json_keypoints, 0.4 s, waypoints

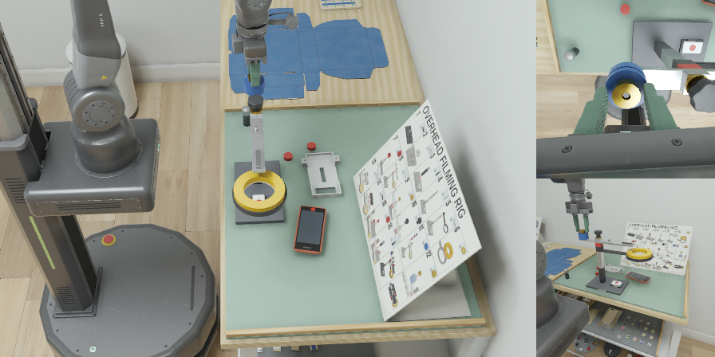R 423 63 302, 0 0 -100, 11 -99 0, 38. Base. Camera 411 -1125 1285, 2 66 -75, 100 -4 -1
{"arm": {"points": [422.6, 62.1, 421.9, 419.4, 91.3, 302.1, 425.8, 33.8, 301.8]}, "base": [0.0, 0.0, 0.000]}

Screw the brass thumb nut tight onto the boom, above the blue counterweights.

{"arm": {"points": [423.3, 62.4, 422.5, 421.7, 73.1, 302.5, 424.8, 52.7, 302.4]}, "base": [0.0, -0.1, 0.000]}
